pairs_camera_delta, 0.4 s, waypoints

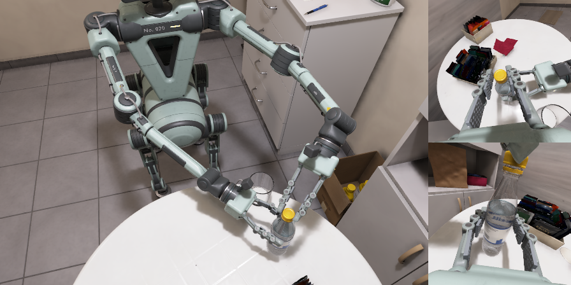R 184 240 865, 81 54 -22, -57 64 -51, 56. L 188 164 778, -48 88 4, -81 -46 38, 30. Camera 1659, -1 -62 -78

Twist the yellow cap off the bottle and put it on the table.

R: position x=+0 y=+1 z=+0 rotation rx=+0.1 ry=+0.1 rz=+0.0 grip=-3 | L: position x=-2 y=+0 z=+1 rotation rx=+0.2 ry=-11.2 rz=-14.2 grip=-30
